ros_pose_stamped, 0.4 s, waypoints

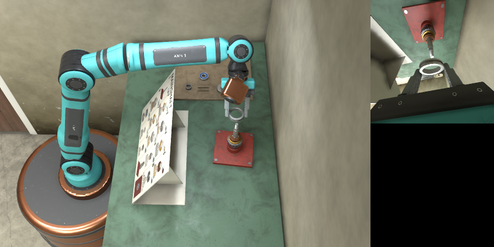R 755 -65 230, 0 -58 -82, 100 -1 0, 55. Base. Camera 653 -892 1399, -5 55 -83, 100 4 -4
pose: {position: {x: 0.7549, y: -0.0646, z: 0.2301}, orientation: {x: 0.677, y: 0.671, z: -0.215, w: 0.213}}
gripper: {position: 0.0553}
base: {forward: 0.0000, left: 0.0000, turn_left: 0.000}

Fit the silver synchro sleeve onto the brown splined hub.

pose: {position: {x: 0.7584, y: -0.0795, z: 0.1643}, orientation: {x: 0.675, y: 0.671, z: -0.217, w: 0.216}}
gripper: {position: 0.0455}
base: {forward: -0.0001, left: 0.0000, turn_left: 0.000}
